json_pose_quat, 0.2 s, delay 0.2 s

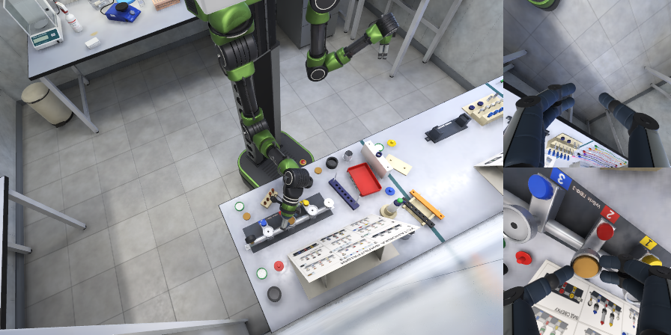R 531 -393 93, 12 -4 -99, -35 93 -8, 33, tips 0 -26 130, 12 24 130, -12 24 131. L 252 552 207, 9 18 -98, -51 86 11, 34, tips 0 26 145, 12 -25 146, -12 -25 146. Base. Camera 771 -664 1218, -42 25 -87, 66 75 -10
{"right": {"position": [0.531, -0.393, 0.093], "rotation": [0.054, -0.180, 0.982, -0.032], "gripper": 0.033, "thumb": [0.000, -0.026, 0.130], "index": [0.012, 0.024, 0.130], "middle": [-0.012, 0.024, 0.131]}, "left": {"position": [0.252, 0.552, 0.207], "rotation": [0.067, -0.258, 0.961, 0.075], "gripper": 0.034, "thumb": [0.000, 0.026, 0.145], "index": [0.012, -0.025, 0.146], "middle": [-0.012, -0.025, 0.146]}, "base": [0.000, 0.000, 0.000]}

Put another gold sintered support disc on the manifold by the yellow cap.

{"right": {"position": [0.532, -0.392, 0.093], "gripper": 0.041, "thumb": [0.000, -0.030, 0.129], "index": [0.012, 0.028, 0.130], "middle": [-0.012, 0.028, 0.130]}, "left": {"index": [0.012, -0.026, 0.146]}}
